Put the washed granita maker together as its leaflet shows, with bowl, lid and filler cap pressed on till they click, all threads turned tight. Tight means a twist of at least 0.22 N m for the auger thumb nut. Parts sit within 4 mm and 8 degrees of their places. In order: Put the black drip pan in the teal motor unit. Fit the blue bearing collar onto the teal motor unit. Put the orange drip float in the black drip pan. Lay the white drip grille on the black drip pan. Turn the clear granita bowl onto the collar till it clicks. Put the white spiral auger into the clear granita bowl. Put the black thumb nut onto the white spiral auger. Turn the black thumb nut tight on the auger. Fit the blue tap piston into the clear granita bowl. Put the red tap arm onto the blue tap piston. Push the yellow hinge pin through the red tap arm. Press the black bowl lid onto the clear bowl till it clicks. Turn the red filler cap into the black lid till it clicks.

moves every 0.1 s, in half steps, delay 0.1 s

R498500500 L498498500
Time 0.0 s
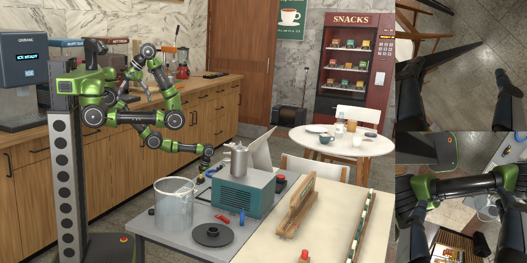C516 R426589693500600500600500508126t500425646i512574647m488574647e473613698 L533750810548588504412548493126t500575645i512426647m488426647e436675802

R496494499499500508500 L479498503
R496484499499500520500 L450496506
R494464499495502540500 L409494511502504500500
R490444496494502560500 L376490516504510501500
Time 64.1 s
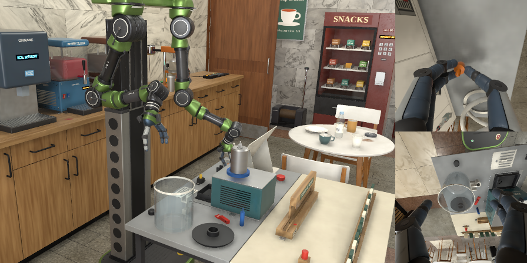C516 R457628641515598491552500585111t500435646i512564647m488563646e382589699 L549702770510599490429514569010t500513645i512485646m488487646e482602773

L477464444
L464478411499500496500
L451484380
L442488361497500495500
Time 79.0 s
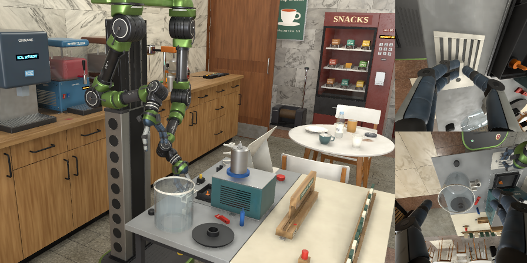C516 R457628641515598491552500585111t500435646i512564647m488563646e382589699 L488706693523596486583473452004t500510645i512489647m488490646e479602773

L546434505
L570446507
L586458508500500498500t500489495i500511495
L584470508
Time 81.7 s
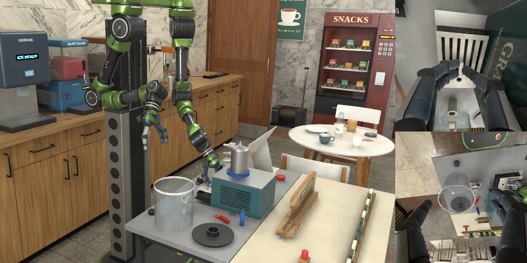C516 R456628641515598491552500585111t500435646i512564647m488563646e382589699 L522693686506600497586494449003t500510645i512490646m488490647e480602771

L502506500
L502512500
L502514500
L502516498
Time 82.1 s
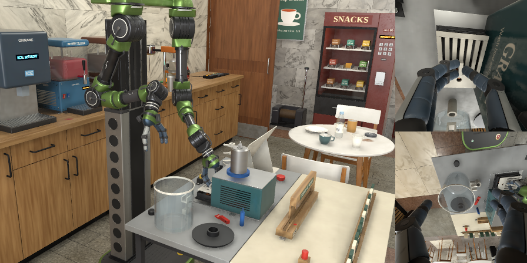C516 R456628641515598491552500585111t500435646i512564647m488563646e382589699 L522694686506600497586493449003t500510645i512490646m488490647e480602771

L502514498
L502516498
L502516498501500504500
L502516498
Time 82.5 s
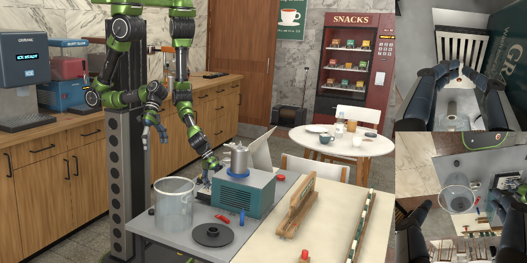C516 R456628641515598491552500585111t500435646i512564647m488563646e382589699 L522696686506600497586493449003t500510645i512490646m488490647e480602770

L502516498
L502512498
hold
hold
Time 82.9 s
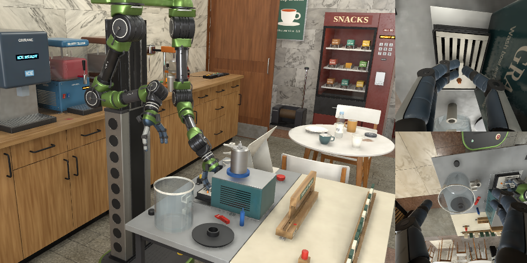C516 R456628641515598491552500585111t500435646i512564647m488563646e382589699 L522698686506600497586493449003t500510645i512490646m488490646e481602768

L502500500500500502500
hold
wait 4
L500500500500500500500
hold
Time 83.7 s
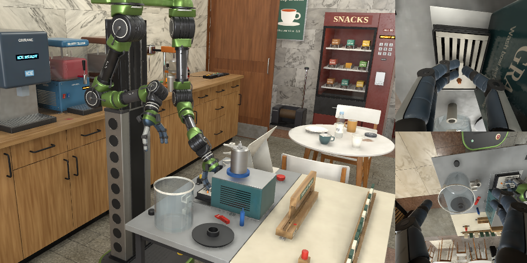C516 R457628641515598491552500585111t500435646i512564647m488563646e382589699 L522698686506600496585493449003t500510645i512489646m488490647e480602769

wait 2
Lt500493497i500509496m500509496
Lt500498499i500503499m500503499
Lt500501500i500499500m500499500
Lt500502500i500498500m500498500
Lt500503500i500497500m500497500
Lt500505500i500496500m500496500
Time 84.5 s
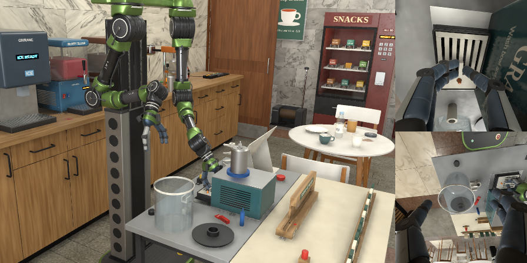C516 R457628641515598491552500585111t500435646i512564647m488563646e382589699 L522698686506600496585493448005t500511645i512488647m488488647e480602769

L502500500t500510500i500493500m500493500
Lt500511501i500495500
Lt500512501i500496500
Lt500512501i500496500m500495500
